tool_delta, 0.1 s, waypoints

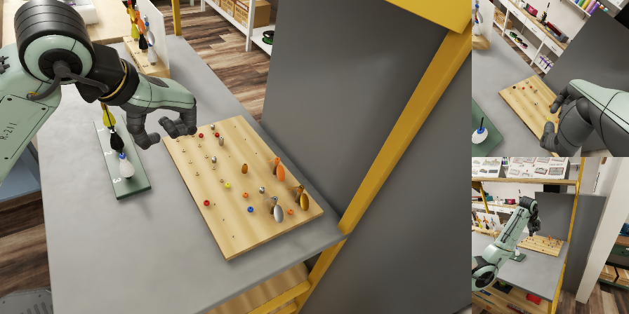R -110 385 416, 0 100 1, 74 -1 67, 10, tips 22 36 128, 23 77 130, 8 53 90, -13 49 80. Base. Camera 570, 4 72 70, 100 -6 0

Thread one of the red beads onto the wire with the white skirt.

R451525545499499499501t500500500i500501500m500500500r500500500 B500500499
